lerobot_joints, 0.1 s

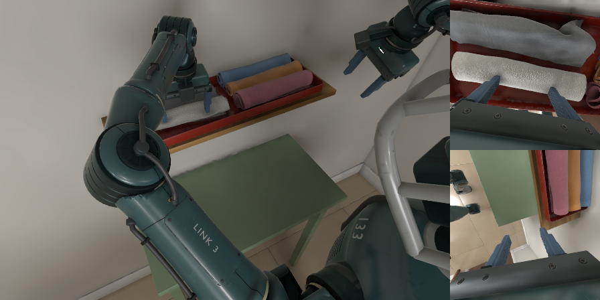R joints 134 50 -92 111 -69 100 -27, 396 -200 477, 35 -1 -94, 94 1 34, 60. L joints 128 24 -120 67 122 -88 29, 564 180 402, 11 0 -99, -11 -99 -1, 100. Torso joints 419. Base. Camera 53 316 836, 60 -29 -75, -44 -90 -1
{"right_j1.pos": 134.5, "right_j2.pos": 49.7, "right_j3.pos": -91.5, "right_j4.pos": 111.3, "right_j5.pos": -69.2, "right_j6.pos": 100.4, "right_j7.pos": -27.3, "right_grip.pos": 55, "left_j1.pos": 127.6, "left_j2.pos": 23.6, "left_j3.pos": -120.4, "left_j4.pos": 67.0, "left_j5.pos": 122.5, "left_j6.pos": -87.6, "left_j7.pos": 28.7, "left_grip.pos": 91, "t1.pos": 419.5, "forward.pos": 0.0, "left.pos": 0.0, "turn_left.pos": 0.0}

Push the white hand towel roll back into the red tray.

{"right_j1.pos": 134.5, "right_j2.pos": 49.7, "right_j3.pos": -91.5, "right_j4.pos": 111.3, "right_j5.pos": -69.2, "right_j6.pos": 100.4, "right_j7.pos": -27.3, "right_grip.pos": 55, "left_j1.pos": 127.9, "left_j2.pos": 23.4, "left_j3.pos": -120.1, "left_j4.pos": 66.3, "left_j5.pos": 122.6, "left_j6.pos": -88.4, "left_j7.pos": 28.5, "left_grip.pos": 91, "t1.pos": 419.5, "forward.pos": 0.0, "left.pos": 0.0, "turn_left.pos": 0.0}
